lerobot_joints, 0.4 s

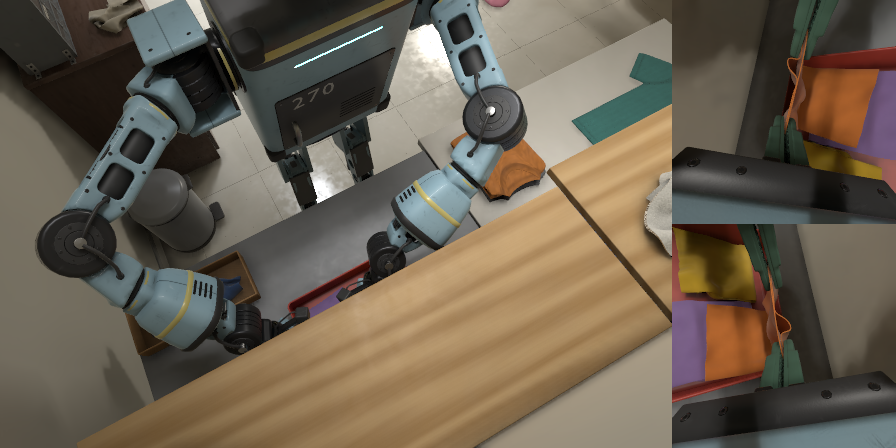R joints 110 53 -141 99 49 1 -16, 522 -269 132, 51 51 -69, 80 0 60, 3. L joints 96 -8 -121 72 42 -33 18, 528 -169 128, 52 -46 -72, -81 1 -59, 3. Torso joints 500. Base. Camera 610 -234 1045, -35 13 -93, 47 88 -6
{"right_j1.pos": 110.2, "right_j2.pos": 53.1, "right_j3.pos": -140.7, "right_j4.pos": 98.8, "right_j5.pos": 48.6, "right_j6.pos": 0.8, "right_j7.pos": -16.1, "right_grip.pos": 2, "left_j1.pos": 95.8, "left_j2.pos": -7.5, "left_j3.pos": -121.1, "left_j4.pos": 71.6, "left_j5.pos": 42.3, "left_j6.pos": -33.5, "left_j7.pos": 17.7, "left_grip.pos": 3, "t1.pos": 499.7, "forward.pos": 0.0, "left.pos": 0.0, "turn_left.pos": 0.0}

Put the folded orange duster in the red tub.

{"right_j1.pos": 110.2, "right_j2.pos": 53.8, "right_j3.pos": -142.6, "right_j4.pos": 101.2, "right_j5.pos": 48.8, "right_j6.pos": 0.2, "right_j7.pos": -15.4, "right_grip.pos": 3, "left_j1.pos": 94.8, "left_j2.pos": -7.1, "left_j3.pos": -120.9, "left_j4.pos": 73.7, "left_j5.pos": 44.1, "left_j6.pos": -34.2, "left_j7.pos": 17.8, "left_grip.pos": 3, "t1.pos": 499.7, "forward.pos": 0.1, "left.pos": 0.0, "turn_left.pos": 0.0}
